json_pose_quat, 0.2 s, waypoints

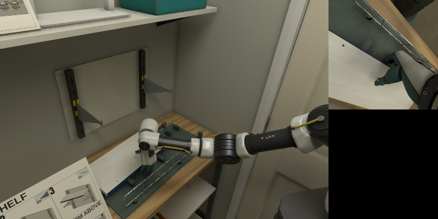R 473 -596 56, 42 -56 -72, -43 57 -70, 67, tips 15 10 128, 21 87 127, 4 97 126, -12 103 122, -28 95 107. Base. Camera 559 200 830, -19 -83 -53, -98 20 4
{"arm": {"position": [0.473, -0.596, 0.056], "rotation": [0.120, -0.296, 0.878, -0.357], "gripper": 0.067, "thumb": [0.015, 0.010, 0.128], "index": [0.021, 0.087, 0.127], "middle": [0.004, 0.097, 0.126], "ring": [-0.012, 0.103, 0.122], "little": [-0.028, 0.095, 0.107]}, "base": [0.000, 0.000, 0.000]}

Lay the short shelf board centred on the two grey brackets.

{"arm": {"position": [0.471, -0.594, 0.053], "rotation": [0.122, -0.296, 0.875, -0.364], "gripper": 0.068, "thumb": [0.015, 0.004, 0.126], "index": [0.021, 0.089, 0.126], "middle": [0.004, 0.095, 0.125], "ring": [-0.012, 0.101, 0.122], "little": [-0.028, 0.092, 0.108]}}
